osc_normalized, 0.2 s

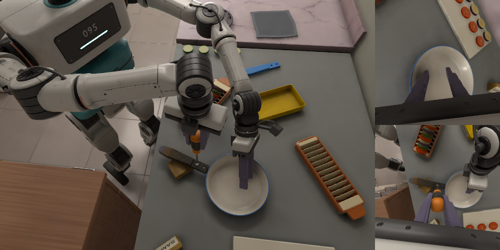R 569 -29 221, 0 1 -100, 95 32 0, 28. L 716 39 34, 42 -40 -81, 15 -85 50, 48. Base. Camera 758 -242 798, -36 35 -86, 75 66 -4

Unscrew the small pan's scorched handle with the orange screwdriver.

[-0.001, -0.003, 0.000, -0.006, 0.004, -0.666, 1.00, 0.000, 0.000, 0.000, 0.000, 0.000, 0.000, 0.25, 0.000, 0.000, 0.000]
